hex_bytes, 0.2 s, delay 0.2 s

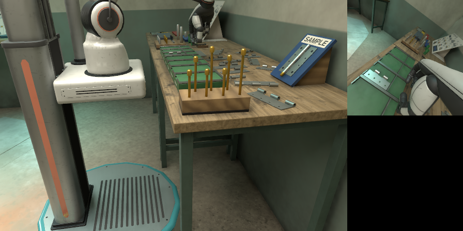R 102 215 1248, -4 99 -11, -18 10 98, 19, tips 24 38 154, 24 95 156, 9 62 105, -14 57 94, -30 55 84. Base. Camera 1118, -1 43 90, 100 2 0

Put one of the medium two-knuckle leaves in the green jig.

5C781D8607977E47C7DC6800800800800800800800800800800800800800800800800800800
